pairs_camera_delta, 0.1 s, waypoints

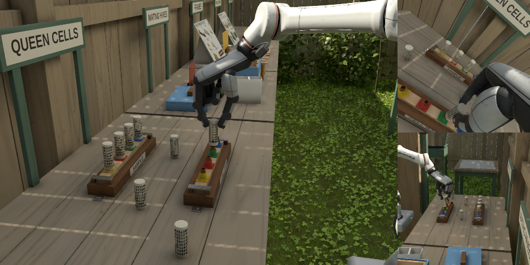R 39 -32 1008, -1 93 36, -98 -9 18, 8, tips 22 45 176, 22 86 178, 9 63 92, -15 60 82, -31 59 74. Camera 471, 0 -93 -36

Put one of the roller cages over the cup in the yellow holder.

position x=-1 y=+9 z=-1 rotation rx=-0.3 ry=-0.1 rz=+0.0 grip=-8 thumb thumb_x=+1 thumb_y=+5 thumb_z=-1 index index_x=+1 index_y=-6 index_z=-1 middle middle_x=+0 middle_y=+0 middle_z=+0 ring ring_x=+0 ring_y=+0 ring_z=+0 little little_x=+1 little_y=+0 little_z=+0
